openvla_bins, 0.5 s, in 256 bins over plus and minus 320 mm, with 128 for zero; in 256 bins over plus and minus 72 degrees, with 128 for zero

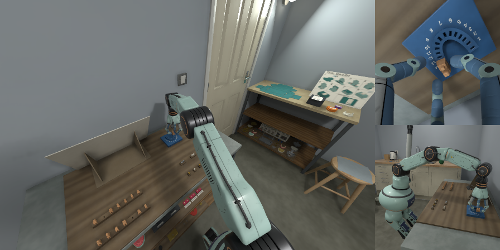R -93 46 894, -2 79 61, -87 -31 38, 41, tips 0 -28 147, 26 15 147, -24 14 147. Base. Camera 650, 0 -79 -61

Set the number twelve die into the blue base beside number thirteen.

120 139 100 128 142 139 71 128 128 128 128 128 128 128 128 128 128 128 128
